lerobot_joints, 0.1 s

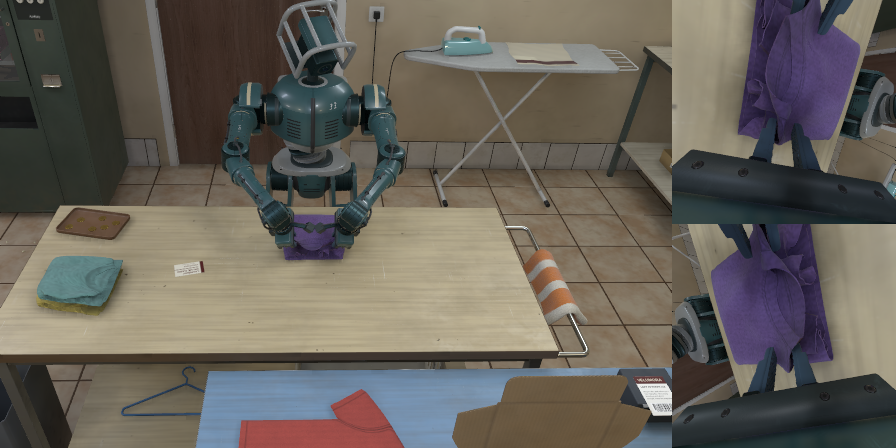R joints 88 6 -94 36 119 -107 -54, 521 -64 906, -52 21 -83, 85 1 -53, 22. L joints 86 6 -90 36 115 -108 -53, 521 70 906, -52 -20 -83, -85 0 53, 22. Torso joints 339. Base. Camera 1992 -24 2050, -80 5 -59, 4 100 3
{"right_j1.pos": 87.6, "right_j2.pos": 5.7, "right_j3.pos": -93.6, "right_j4.pos": 35.7, "right_j5.pos": 119.2, "right_j6.pos": -106.6, "right_j7.pos": -54.0, "right_grip.pos": 20, "left_j1.pos": 86.4, "left_j2.pos": 6.2, "left_j3.pos": -89.7, "left_j4.pos": 35.8, "left_j5.pos": 115.2, "left_j6.pos": -108.0, "left_j7.pos": -53.5, "left_grip.pos": 20, "t1.pos": 339.1, "forward.pos": 0.0, "left.pos": 0.0, "turn_left.pos": 0.0}

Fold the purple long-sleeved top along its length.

{"right_j1.pos": 88.1, "right_j2.pos": 5.8, "right_j3.pos": -93.6, "right_j4.pos": 35.6, "right_j5.pos": 118.2, "right_j6.pos": -105.3, "right_j7.pos": -54.7, "right_grip.pos": 20, "left_j1.pos": 86.8, "left_j2.pos": 5.4, "left_j3.pos": -89.9, "left_j4.pos": 34.3, "left_j5.pos": 114.2, "left_j6.pos": -107.2, "left_j7.pos": -54.6, "left_grip.pos": 20, "t1.pos": 339.1, "forward.pos": 0.1, "left.pos": 0.0, "turn_left.pos": 0.0}
